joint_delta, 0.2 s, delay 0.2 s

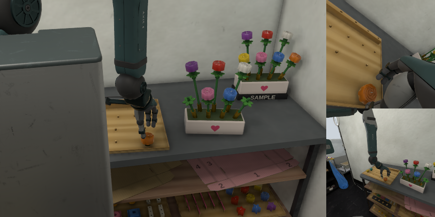R joints 39 71 113 -40 -7, 425 -284 72, -4 -6 -100, 83 -56 0, 51, tips 15 14 124, 24 80 125, 7 80 125. Torso joints 936. Base. Camera -433 -96 669, 83 -23 -51, -26 -97 2

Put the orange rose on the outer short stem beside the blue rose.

R500531475494501501t500500500i500500500m500500500 B500500500
